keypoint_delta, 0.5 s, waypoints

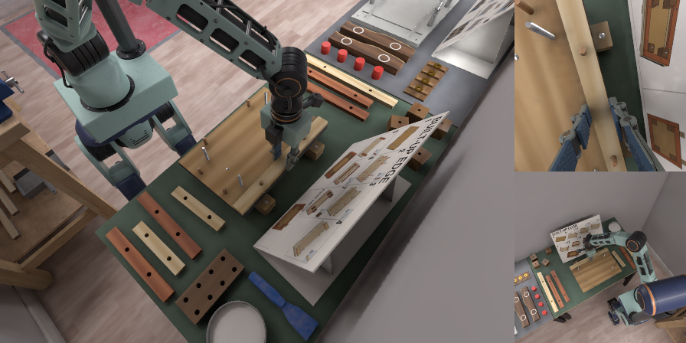R 37 624 385, 0 100 0, 75 0 -66, 31. Base. Camera 706, -4 87 49, 100 5 0

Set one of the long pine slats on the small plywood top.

R500500500490500509510500491
